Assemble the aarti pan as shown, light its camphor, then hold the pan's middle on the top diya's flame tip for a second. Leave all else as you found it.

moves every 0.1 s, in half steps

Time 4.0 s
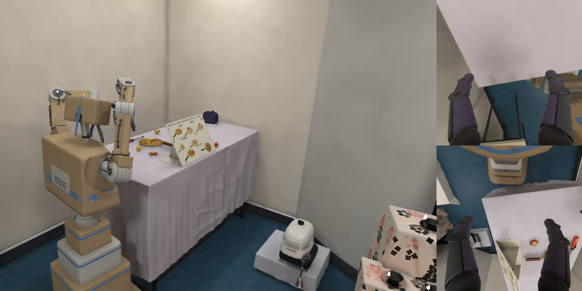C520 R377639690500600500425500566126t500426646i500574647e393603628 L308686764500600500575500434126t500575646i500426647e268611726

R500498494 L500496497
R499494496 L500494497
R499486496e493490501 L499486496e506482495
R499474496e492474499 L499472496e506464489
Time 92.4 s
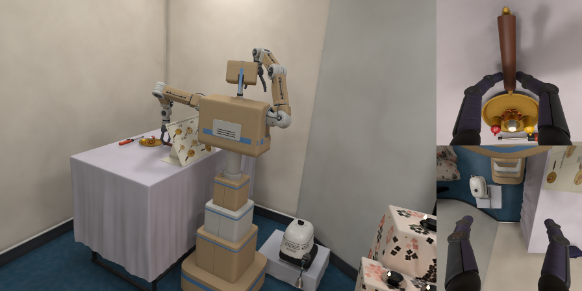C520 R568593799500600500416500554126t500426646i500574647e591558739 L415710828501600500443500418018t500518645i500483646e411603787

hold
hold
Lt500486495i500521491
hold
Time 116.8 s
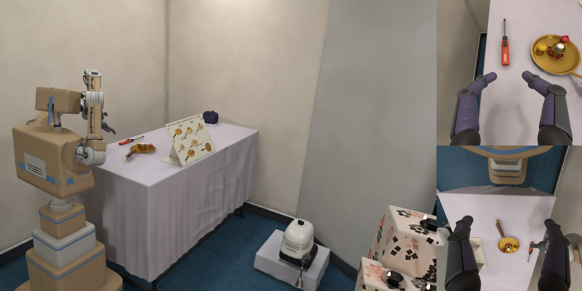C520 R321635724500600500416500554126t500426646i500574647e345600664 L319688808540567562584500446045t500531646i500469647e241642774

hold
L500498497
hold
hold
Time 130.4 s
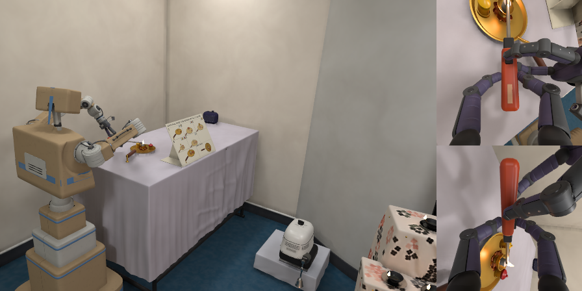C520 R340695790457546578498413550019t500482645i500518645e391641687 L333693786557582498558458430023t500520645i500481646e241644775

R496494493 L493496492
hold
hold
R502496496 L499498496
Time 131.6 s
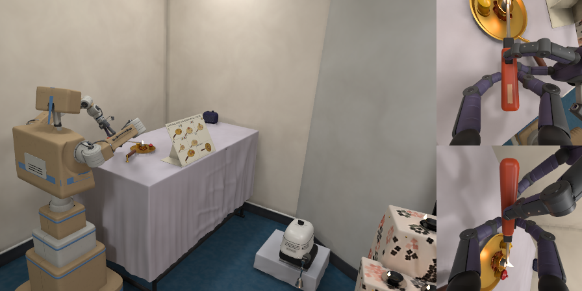C520 R340695789457546578498413550019t500482645i500518645e391641686 L332693786557582498558458430023t500520645i500481646e240644775

hold
hold
hold
hold
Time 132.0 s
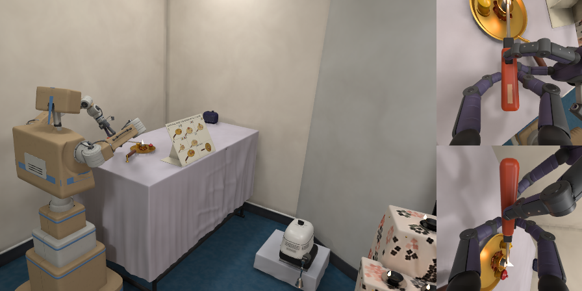C520 R340695789457546578498413550019t500482645i500518645e391641686 L332693786557582498558458430023t500520645i500481646e240644775

hold
hold
hold
hold
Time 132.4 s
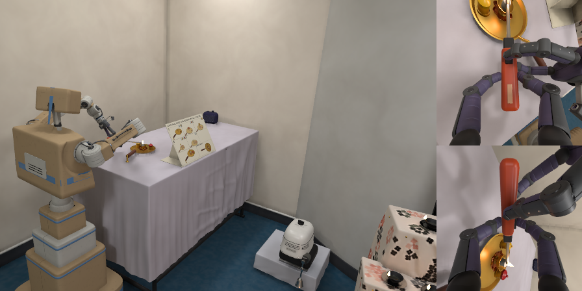C520 R340695789457546578498413550019t500482645i500518645e391641686 L332693786557582498558458430023t500520645i500481646e240644775

hold
hold
hold
hold
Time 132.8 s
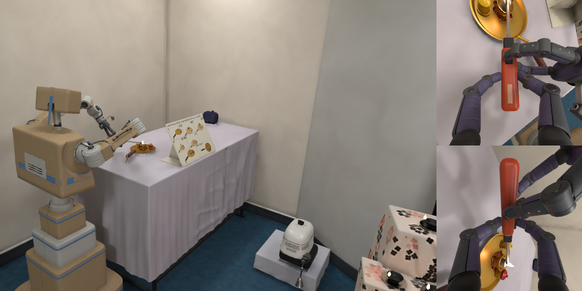C520 R340695789457546578498413550019t500482645i500518645e391641686 L332693786557582498558458430023t500520645i500481646e240644775

hold
hold
hold
hold
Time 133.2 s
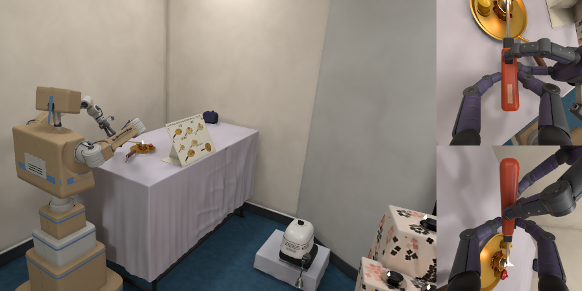C520 R340695789457546578498413550019t500482645i500518645e391641686 L332693786557582498558458430023t500520645i500481646e240644775

hold
hold
hold
R498496494 L496498495
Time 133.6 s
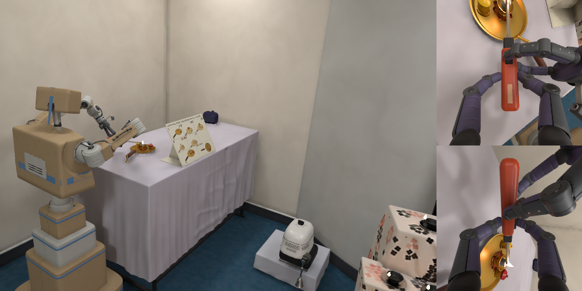C520 R340695789457546578498413550019t500482645i500518645e391641686 L332693786557582498558458430023t500520645i500481646e240644775

R496496493 L493498492
R496496493 L493498492
R498496494
R500498494 L499502496
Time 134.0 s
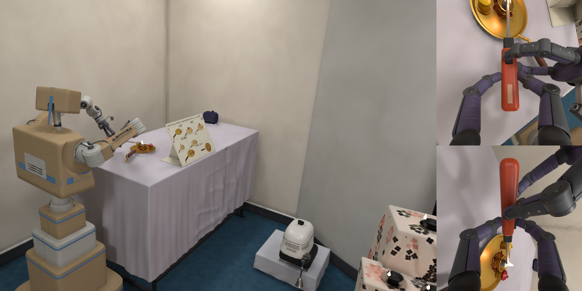C520 R339695789457546578498413550019t500482645i500518645e391640686 L331693785557582498558458430023t500520645i500481646e239644775

R502500496 L499504496
R502502496 L499504496
R502502496 L500502497i500538479
Re493498504 L500502497
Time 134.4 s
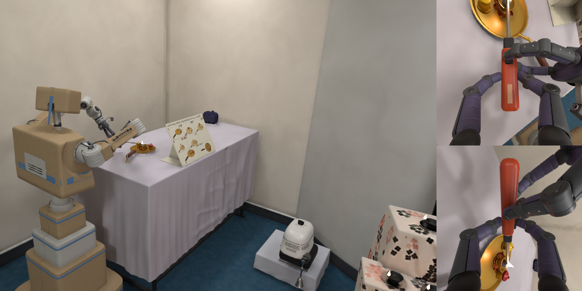C520 R339697789457546578498413550019t500482645i500518645e391641687 L331694785557582498558458430023t500520645i500481646e239645775

hold
hold
hold
hold
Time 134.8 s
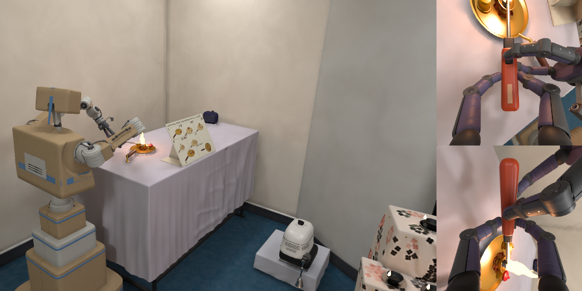C520 R339697789457546578498413550019t500482645i500518645e390640687 L331694785557582498558458430023t500521645i500481646e239645775

hold
hold
hold
hold
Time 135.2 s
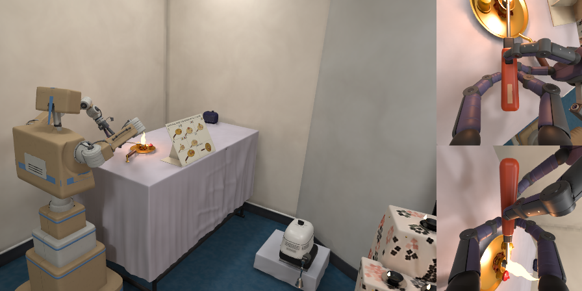C520 R339697789457546578498413550019t500482645i500518645e390640687 L331694785557582498558458430023t500521645i500481646e239645775

hold
hold
hold
hold
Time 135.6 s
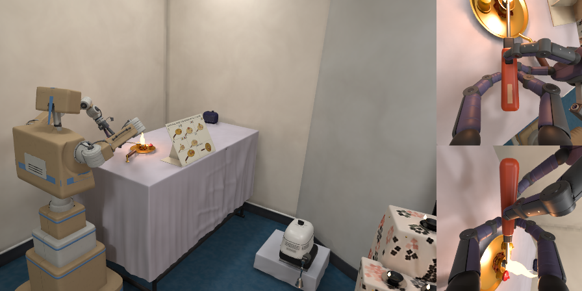C520 R339697789457546578498413550019t500482645i500518645e390640687 L331694785557582498558458430023t500521645i500481646e239645775

hold
hold
hold
hold
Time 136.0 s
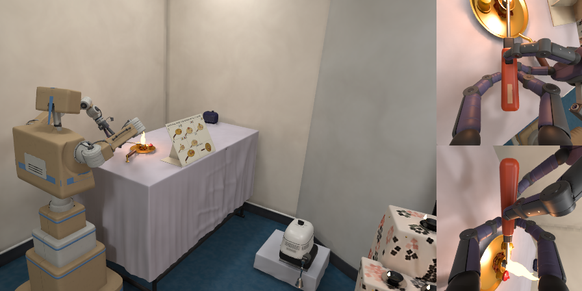C520 R339697789457546578498413550019t500482645i500518645e390640687 L331694785557582498558458430023t500520645i500481646e239645775

R493490492 L491492492
R487484488t500521491i500471487 L484486488
R480480483t500507498i500490497 L478482484
R479480481t500499500i500501500 L477482483
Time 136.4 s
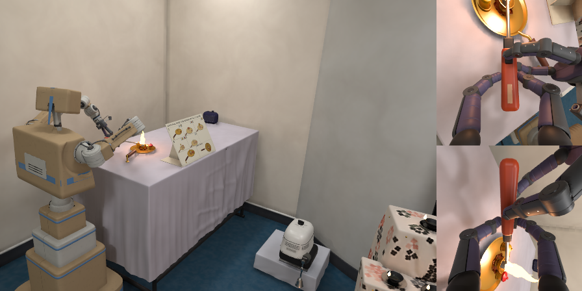C520 R336695787457546578498413550022t500481646i500519646e390638686 L328692784557582498558458430023t500520645i500481646e236644775

R479480481t500498499i500502499 L479482481
R480482483t500497499i500502499 L479480481
R480482483t500491500i500509500 L480480483
R481484485t500489500i500511500 L483484486
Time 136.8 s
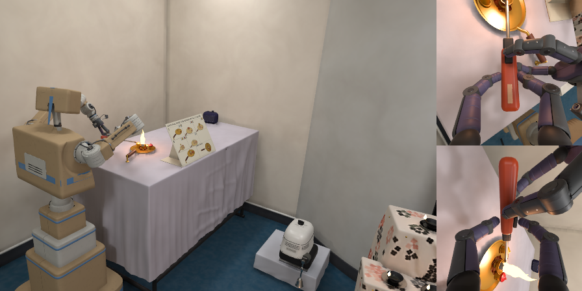C520 R331691784457546578498413550037t500472645i500526646e389635685 L323689781557582498558458430023t500520645i500481646e232643774

Rt500493501i500507501 L489490491
R498494494t500498500 L498494494
R505492488
R512484477t500501500
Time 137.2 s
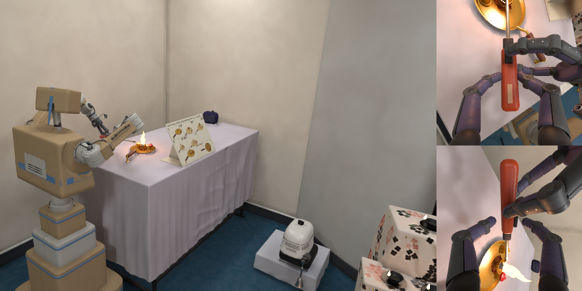C520 R331690782457546578498413550047t500468646i500531647e389634685 L322688780557582498558458430023t500520645i500481646e231643774

R519476465
R524472455
R526472451e527474464
R523474453
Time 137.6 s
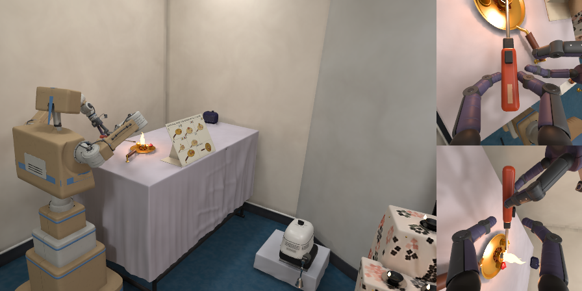C520 R335685774457546578498413550046t500469646i500531647e395629677 L322688780557582498558458430023t500520645i500481646e231643774

R520476462
R515480471
R507488483
hold
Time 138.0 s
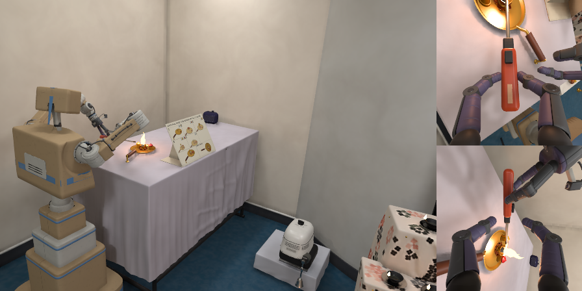C520 R338681769457546578498413550046t500469646i500531647e398626672 L322688780557582498558458430023t500520645i500481646e231643774

hold
R500498497
hold
hold
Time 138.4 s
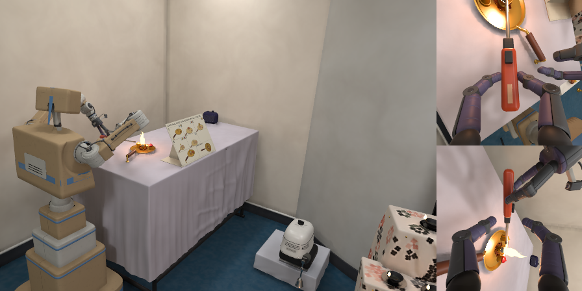C520 R338681769457546578498413550046t500469646i500531647e398626672 L322688780557582498558458430023t500520645i500481646e231643774

hold
R502498496
hold
hold
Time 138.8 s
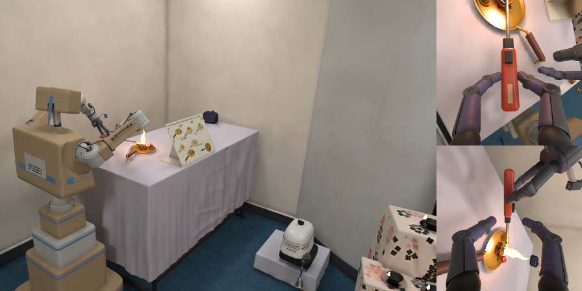C520 R338682769457546578498413550046t500469646i500531647e399626672 L322688780557582498558458430023t500520645i500481646e231643774

hold
L496498511506496500500e500490497
L494498524511494501500e498482494
Re514526504 L496496520508496501500
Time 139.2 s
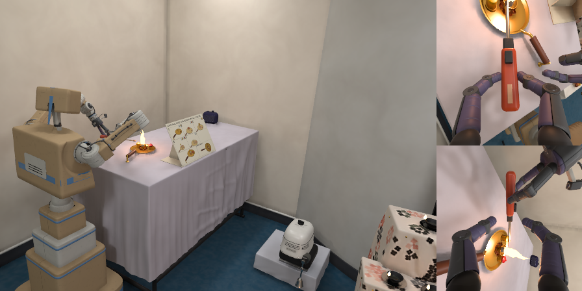C520 R338682769457546578498413550046t500469646i500531647e399626672 L322688784557582503560461430023t500520645i500481646e230641774

Re531552505
Re536568508
Re532572509
R500498497e523572512
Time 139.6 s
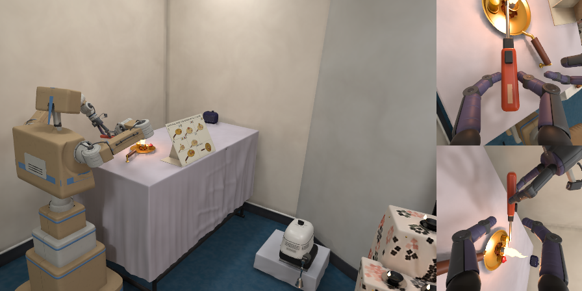C520 R339682769457546578498413550046t500469646i500531647e405638673 L322688784557582504560462430023t500520645i500481646e230640774

Re516572512
Re509574516
Re505572515
Re498574515 Le506500500
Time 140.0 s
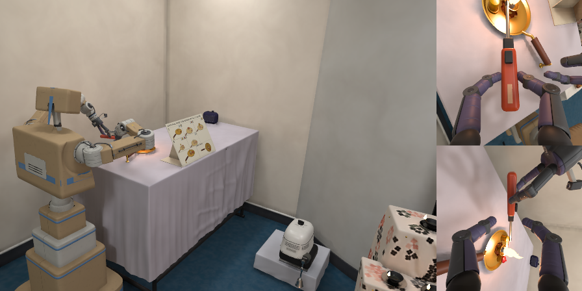C520 R339682769457546578498413550046t500469646i500531647e408653675 L322688784557582504560462430023t500520645i500481646e230640774

Rt500497500i500502500e493574517 L499496498
R499500496498496494500t500492500i500508500e486544517 L494498524510494502500
R499506496497488484500 L487500561524486503500
R496518493495474464500 L490504586531480505500
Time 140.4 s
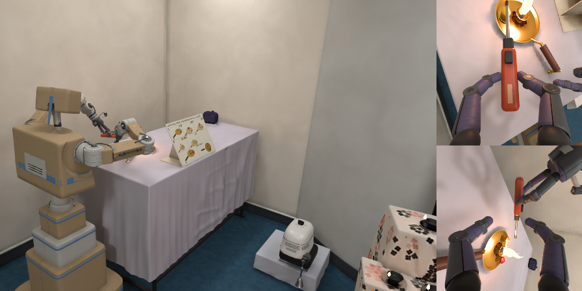C520 R339683768456549575491414551058t500462646i500537647e406661678 L320688791555582513564468430023t500520645i500481646e230640773

R495532488495462446500 L495510592531478508500
R495538485496452432500 L508518591528480508500
R496538483498448425500 L521524585524482506500
R496530480499446426500e444426527 L531532584521484506500
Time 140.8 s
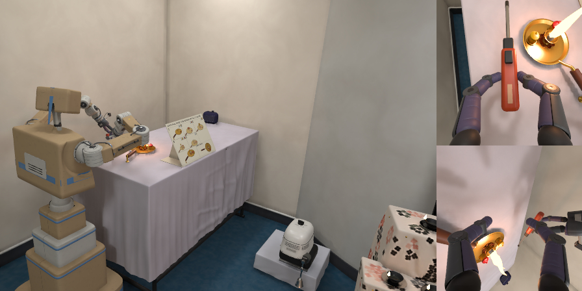C520 R337692765464573558432437537062t500461646i500539647e399650683 L323694813547580537575485436023t500520645i500481646e237640774

R497520479499446432500e442428521 L537536582519486507500
R500510479499444438500e441436517 L541538581518486506500
R500502479499442438500 L544538584518484506500
R500498479500442442500 L539536575517486504500
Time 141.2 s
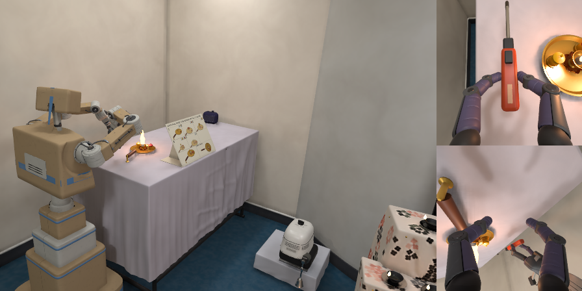C520 R338695762477585547405470508062t500461646i500539647e387636687 L330701829540578548581494442023t500520645i500481646e253645773

R501496480501440446500 L534534563517488504500
R501496480499436448500 L521534540513492502500
R503496482498432449500 L510532515
R501496483498428449500 L500528500
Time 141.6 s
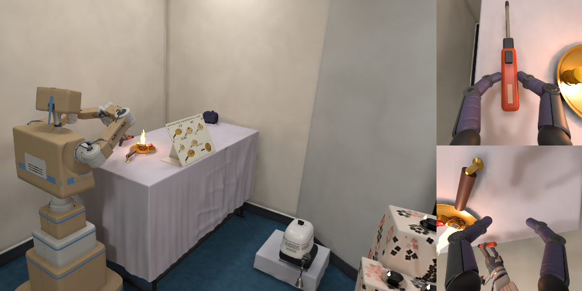C520 R338695758493592538411511456062t500461646i500539647e377627687 L335710839535575556584500446023t500520645i500481646e264650770

R502496487499426450500 L499528496
R503498492499420450500 L499528496
R505498496498416449500 L499524496
R510498502499412448500 L499514496
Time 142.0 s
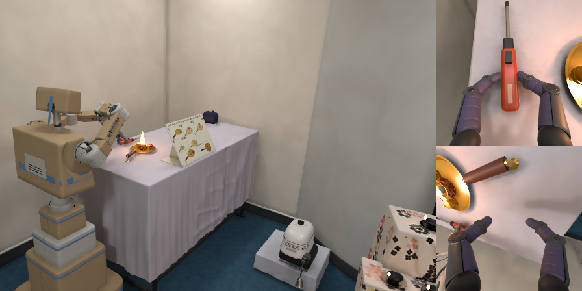C520 R340695757505593537460536416062t500461646i500539647e367621687 L335716839536575556584500446023t500520645i500481646e263654771

R512496508499410450500 L499504496t500474488i500535483
R519498515501408452500e486496502 Lt500488495i500517494
R524498524502406451500e496500501 Lt500501500i500500501
R535502534506408449500 Lt500503500i500498500
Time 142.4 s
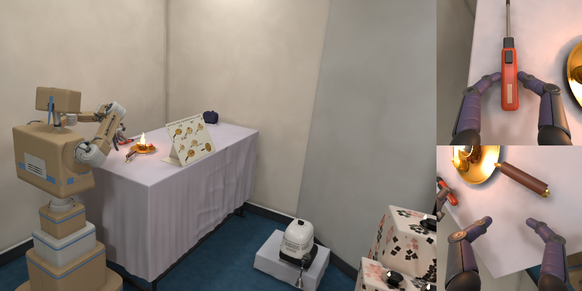C520 R344695762512590543534537414062t500461646i500539647e364619686 L335716839536575556584500446026t500522645i500479647e263654771

R544502539509414450500 Lt500504500i500496499
R557506541511418448500 Lt500507500i500492499
R565508541512424447500
R571510536515434450500e541512499 L499490496
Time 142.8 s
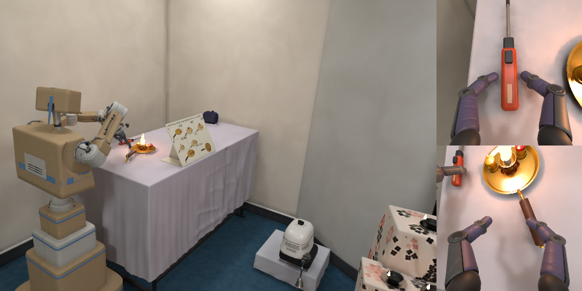C520 R354697770515582555581521446062t500461646i500539647e367619685 L335716839536575556584500446039t500529645i500473646e263654771

R572510531516444454500e555522500 L496478493
R560510520515460466500e557528501 L495464491
R542508511514474477500e545524500 L494456490
R521506506508488488500 L492452488
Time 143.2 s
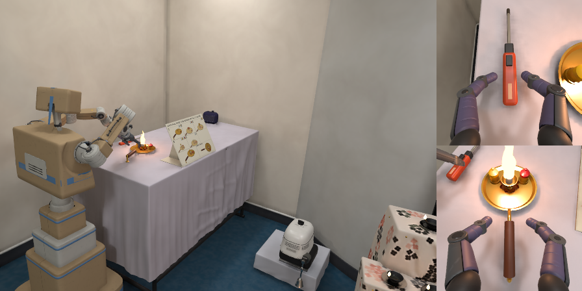C520 R367699776516571568597501476062t500461646i500539647e377622684 L334709838536574557584500446042t500530645i500471646e262651771

R507506499505496496500 L492450488
R500504497 L494456490t500500501
R500504497500500500500 L495464491
L495478494
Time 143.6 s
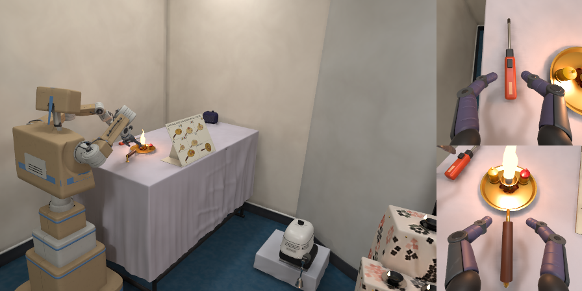C520 R367700777516571569597500477062t500461646i500539647e378623685 L333701837536574556584500446042t500530646i500471646e260646771

R500500497
L499496496
hold
hold
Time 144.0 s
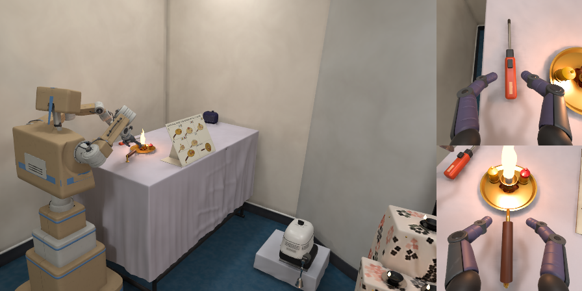C520 R368701777516571569597500477062t500461646i500539647e378624685 L333701837536575556584500446042t500530646i500471646e260645771

R499506496509500498500t500502500i500498500 L495482491502506499500
R498518494517500498500t500505500i500495500 L490462485505512496500
R495526494523498496500e522532510 L481438475509524492500
R496528495524498495500t500505500i500495500e526544515 L474420467513532491500
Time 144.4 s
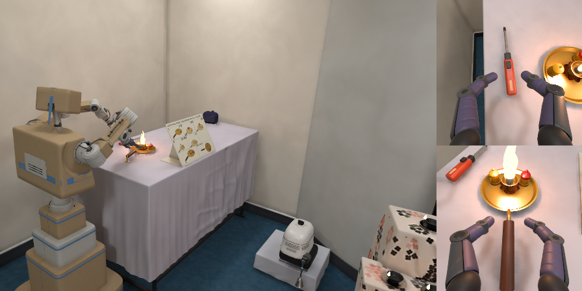C520 R367705777517562577598500478053t500465646i500535647e380626686 L330692834545570555577500437042t500530646i500471646e252642772

R498530494526500493500t500505500i500495500e523546514 L470408460515538487500
R498526494527500495500t500505500i500495500e522552516 L473408454512538487500
R499522496527500495500t500504500i500495500e526556512 L475410450511538485500
R502516496524500495500t500506499i500490498e525554510 L477410449511536485500
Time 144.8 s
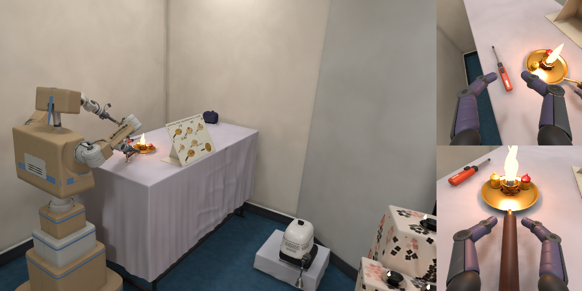C520 R367710776520546587598500478041t500471646i500529647e385636688 L325673825565560547558501419042t500530646i500471646e230638773

R500510494522500494500t500501500i500498500e514538507 L477414449508536485500
R500504494520500496500e504526507 L478418447507534486500
Rt500499501 L485440458505526488500
R500498497504500499500i500501500 L491458471503518492500
